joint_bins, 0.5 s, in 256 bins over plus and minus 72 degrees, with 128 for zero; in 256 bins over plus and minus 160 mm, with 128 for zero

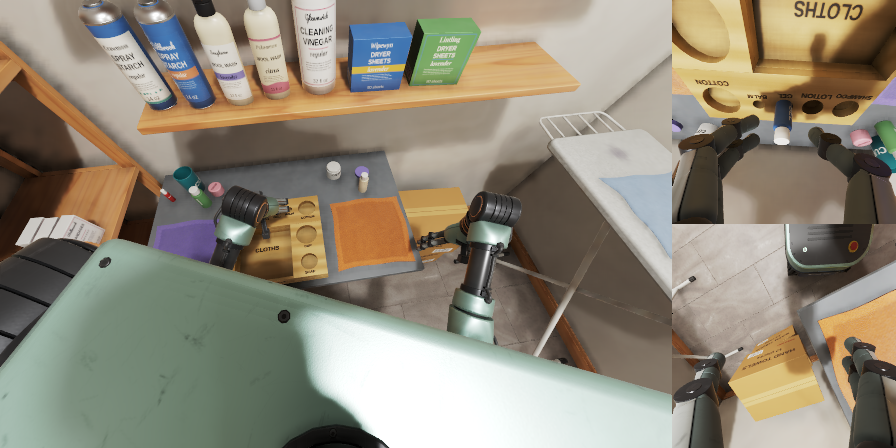R joints 6 0 109 0 -115 -90, 432 -237 92, 0 0 -100, 0 100 0, 126, tips 0 -75 146, 12 74 147, -12 74 147. L joints -17 12 133 -3 -87 -60, 414 310 129, 47 20 -86, -40 92 -1, 53, tips 0 36 145, 12 -35 147, -12 -35 147. Torso joints 706. Base. Camera 114 17 728, 44 12 -89, 26 -97 0

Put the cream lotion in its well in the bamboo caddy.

128 128 128 128 128 128 255 128 128 128 128 128 128 128 128 128 142 123 118 149 130 83 109 128 128 128 128 128 128 128 128 128 128 128 128 128
